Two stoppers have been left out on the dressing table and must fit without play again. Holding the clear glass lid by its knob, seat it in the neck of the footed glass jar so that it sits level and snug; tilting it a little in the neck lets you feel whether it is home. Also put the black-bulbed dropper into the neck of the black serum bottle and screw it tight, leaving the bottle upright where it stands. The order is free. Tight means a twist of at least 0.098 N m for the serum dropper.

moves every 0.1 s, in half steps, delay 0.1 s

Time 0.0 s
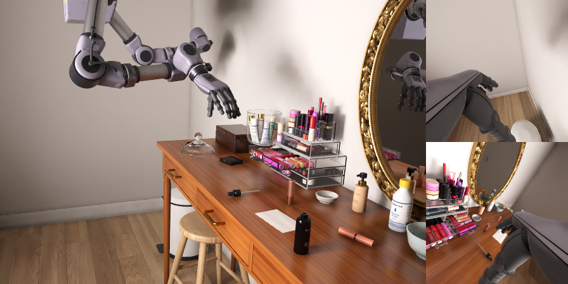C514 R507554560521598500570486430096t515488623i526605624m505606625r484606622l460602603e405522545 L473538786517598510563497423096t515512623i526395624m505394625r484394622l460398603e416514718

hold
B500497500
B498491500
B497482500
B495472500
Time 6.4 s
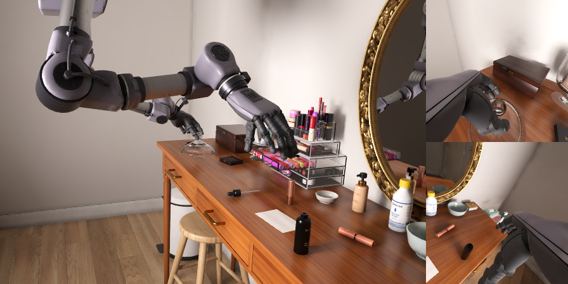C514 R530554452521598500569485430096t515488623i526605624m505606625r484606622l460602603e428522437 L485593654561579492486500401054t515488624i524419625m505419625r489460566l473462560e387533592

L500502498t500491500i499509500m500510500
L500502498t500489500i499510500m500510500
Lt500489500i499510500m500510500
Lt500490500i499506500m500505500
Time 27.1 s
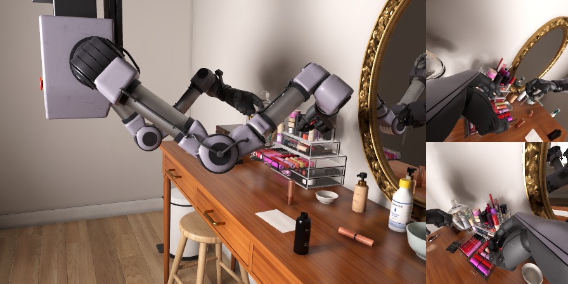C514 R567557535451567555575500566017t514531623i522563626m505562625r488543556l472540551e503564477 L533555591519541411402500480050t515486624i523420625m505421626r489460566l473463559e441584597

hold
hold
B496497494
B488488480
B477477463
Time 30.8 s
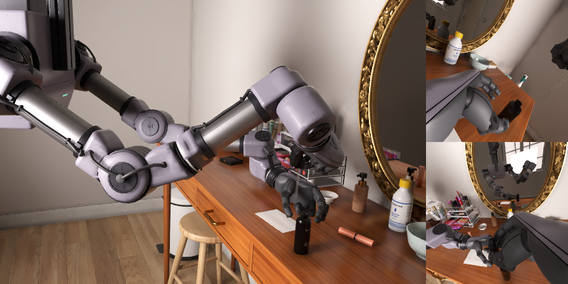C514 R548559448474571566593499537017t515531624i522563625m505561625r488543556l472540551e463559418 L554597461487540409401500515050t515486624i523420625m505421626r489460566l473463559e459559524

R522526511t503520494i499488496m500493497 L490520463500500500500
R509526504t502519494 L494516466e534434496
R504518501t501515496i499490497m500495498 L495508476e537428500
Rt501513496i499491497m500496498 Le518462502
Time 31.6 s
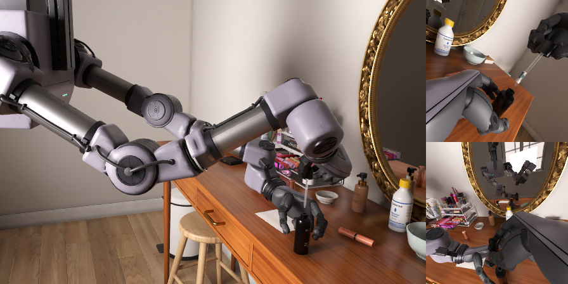C514 R552565450475572565593499537017t515530624i522563625m505561625r488543556l472540551e466556422 L552601453487541410401500514050t515486624i523420625m505421626r489460566l473463559e464547521

hold
hold
hold
hold
hold
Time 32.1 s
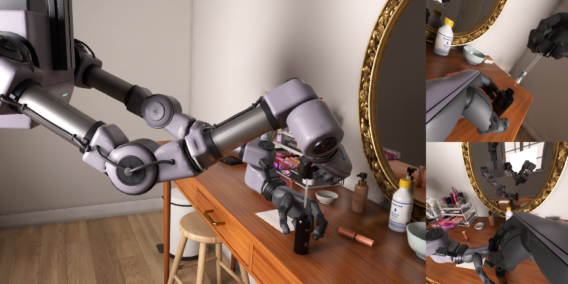C514 R552565450475572565593499537017t515530624i522563625m505561625r488543556l472540551e466556422 L552601453487541410401500514050t515486624i523420625m505421626r489460566l473463559e464547521

R500508500496500499500 L502500500t500498500i500502500m500503500
R502514500494500499500t502515495 L503500503t500494500i499506500m500506500e488518497
R501518502 Lt500491500i499509500m500509500e490516498
R500520502 Lt500489500i499510500m500510500
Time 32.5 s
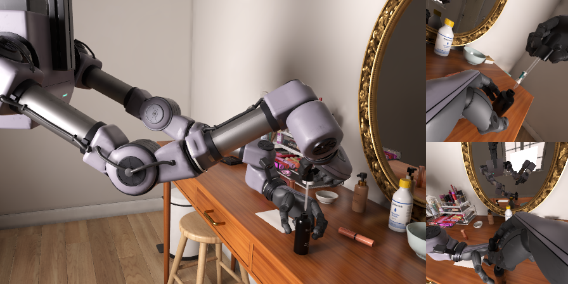C514 R553567449476574563593499536017t515531624i522563625m505561625r488543556l472540551e466557423 L552601453487541410401500514042t515482624i523424625m505425626r489460566l473463559e463549521

R500530500 L502498500500498500500t500491500i500505500m500506500
R500538500 Lt500501500i499505500m500505500e498500500
R500546500 Lt501496499i500503499m500503498
R500550500 L498500500t502486496i499507498m500507497r500500498l500499498
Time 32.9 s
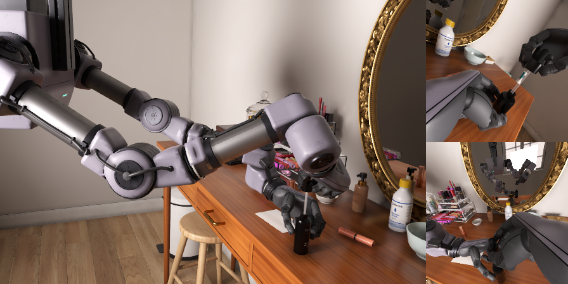C514 R553574450476574563593499537017t516531624i522563625m505561625r488543556l472540551e465559423 L552601453488541410401500514031t515478625i522431626m505432626r489460566l473463559e462550521

R500548500 Lt502476493i499509497m500509496r500500497l500500497
R500544502 Lt502476493i499511497m500510496r500500497
R500532500 Lt502476493i499512497m500512496r500500497l500500498
R500522500 Lr500500497l500500498
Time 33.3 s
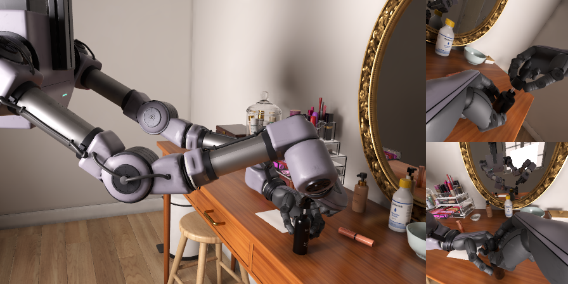C514 R552584450476573563593499537017t516531624i522563625m505561625r488543556l472540551e463561423 L552601453487541410401500514028t514475624i522432625m505433625r489460563l473462556e461552520

R500510500 Lr500500497l500500498
R500504500 Lm500511496r500499497l500500498
hold
Lt503476493r500499497l500499498
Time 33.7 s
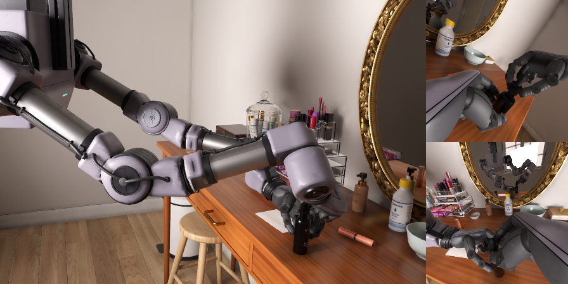C514 R552586450476574563593499537017t516531624i522563625m505561625r488543556l472540551e463562424 L552601453488541410401500514028t514475624i522432625m505433625r488459559l473462554e461552520

hold
hold
Lr500499499l500499499
R499500498
R497502497
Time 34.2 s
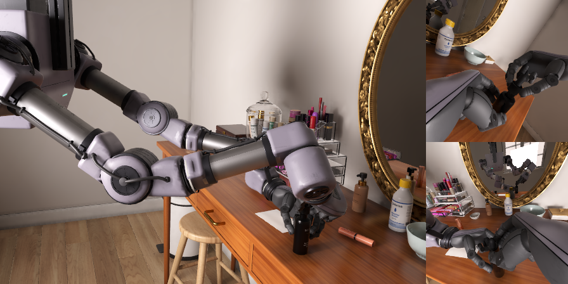C514 R552586450476574563593499537017t516531624i522563625m505561625r488543556l472540551e463562424 L552601453488541410401500514028t514475624i522432625m505433625r488458556l472461552e461552520

R498504500
R500504500
R500504500
R500506500
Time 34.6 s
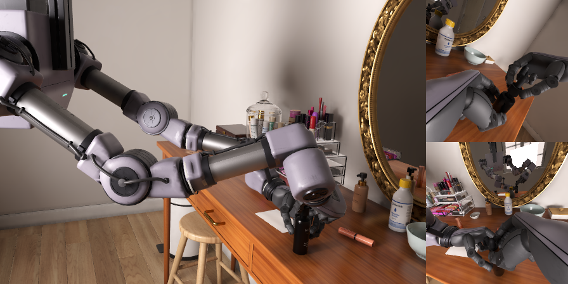C514 R552587449476574563593499537017t516531624i522563625m505561625r488543556l472540551e462562423 L552601453488541410401500514028t514475624i522432625m505433625r488457556l472461552e461552520

R500506500t501515496i499489497m500494498
R500504500
R500504500
hold
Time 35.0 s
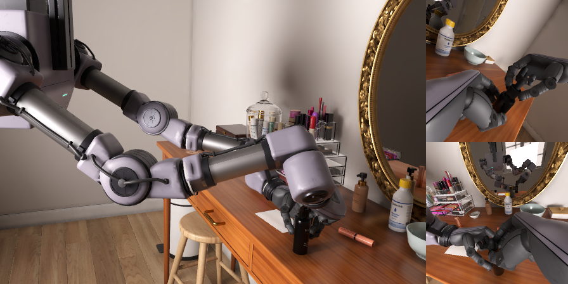C514 R552588449476574563593499537017t515531624i522563625m505561625r488543556l472540551e462562423 L552601453488541410401500514028t514475624i522432625m505433625r488457556l472461552e461552520

R500502500t502514496i499490497m500495498
hold
Rt502512496i499491497m500496498
hold
Rt501512497m500496499
Rt501513496
Rt501507499i500495499m500498500
Rt501500500i500500501m500500499
Rt500499500i500501500m500501499
hold
Rt500499500i500501499m500501500
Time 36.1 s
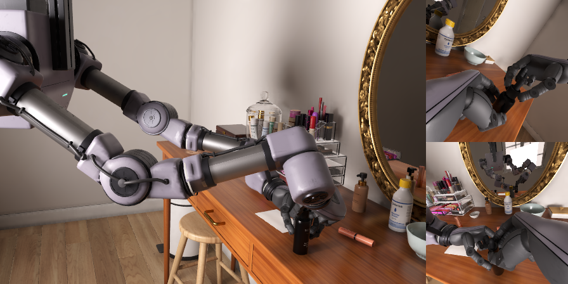C514 R552588449476574563593499537020t516529624i522565626m505562625r488543556l472540551e462562423 L552601453488541410401500514028t514475624i522432625m505433625r488457556l472461552e461552520

Rm500501500
Rt500496500i500505500m500505500
Rm500506500r500498504l500499504
Ri500503500r500497506l501497505
Rr500497507l501498506
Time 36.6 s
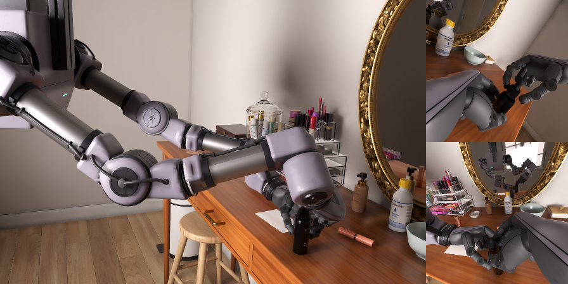C514 R552588449476574563593499537029t516525624i523570626m505568625r488542558l473539553e462562423 L552601453488541410401500514028t514475624i522432625m505433625r488457556l472461552e461552520

Rr500499506l500499505
Lt504477493m500510496l500499499
R500500502497492497500
R501498504491478488500r500500501l500500501
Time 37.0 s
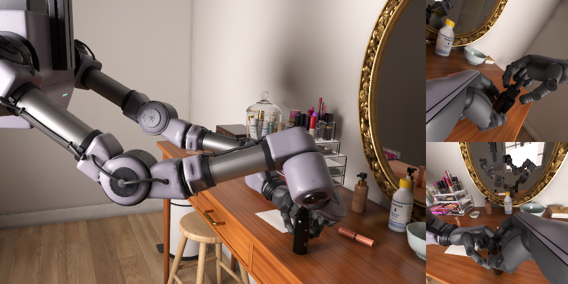C514 R552588449476574563593499537030t516525624i523570625m505569625r489540565l473537559e462562423 L552601453488541410401500514028t515475624i522432625m505433625r488457556l472460551e461552520

R503496505484464480500
R503494507482454473500
R500494508478446470500
R498496510475440467500
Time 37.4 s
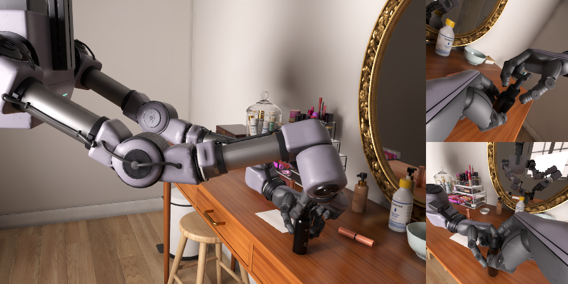C514 R552588450473584547578491562030t516525624i523570625m505569625r489540566l473537559e468554425 L552601453488541410401500514028t516475624i522432625m505433625r488457556l472460551e461552520

R498496510475440465500
R496496509475440465500
R494498507475440465500 L500500500
R494498507477442468500
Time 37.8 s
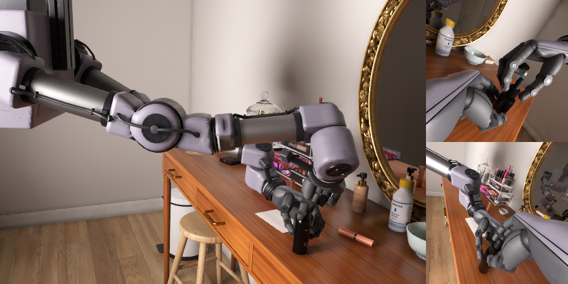C514 R552588451481596519540490591030t516525624i523570625m505569625r489540566l473537559e475538431 L552601453488541410401500514028t516475624i522432625m505433625r488457556l472460551e461552520

R495500505480450473500
R495500505483458476500
R495502503488470483500
R496502501494486492500 Lt502476493m500510497
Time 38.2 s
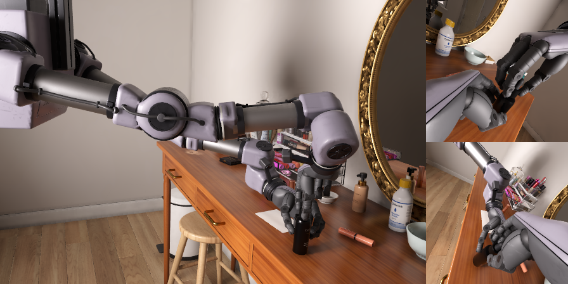C514 R551588451498600502505498600030t516525624i523570625m505569625r489540566l473537559e476534436 L552601453488541410401500514028t516475624i522432625m505433625r488457556l472460551e462551520

hold
hold
hold
Rt499503500i500496500m500497500 Lt502478493
R502498500500502498500t499506500i499493500m500494500
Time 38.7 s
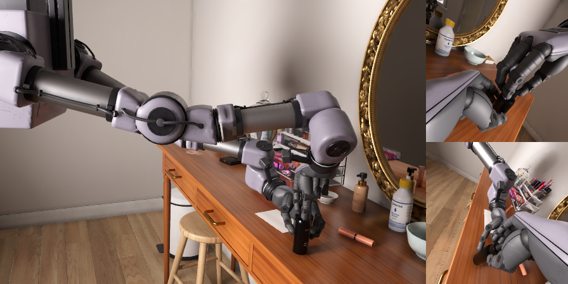C514 R551588451499600500502500600030t516525624i523570625m505569625r489540566l473537559e475536437 L552601453488541410401500514028t515475624i522432625m505433625r488457556l472460551e462551520

Rt500506500i499495500m500496500
R500500500500502500500i499494500m500496500
Rt500498500i500495500m500496500
R500502500500502500500t500498500i500498500m500498500
